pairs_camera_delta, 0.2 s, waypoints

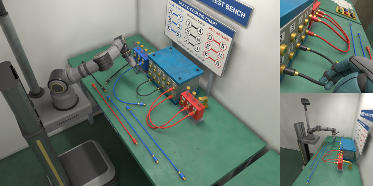R -19 -155 1618, 33 48 81, 29 76 -57, 27, tips 12 19 104, 20 59 106, 5 59 105. Base. Camera 1190, 0 -69 -72

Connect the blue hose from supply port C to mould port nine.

position x=-1 y=+77 z=-75 rotation rx=-6.0 ry=+11.4 rz=+5.0 grip=+1 thumb thumb_x=+0 thumb_y=+0 thumb_z=+0 index index_x=+0 index_y=+0 index_z=+0 middle middle_x=+0 middle_y=+0 middle_z=+0 | base forward=+0 left=+1 turn_left=+0.0
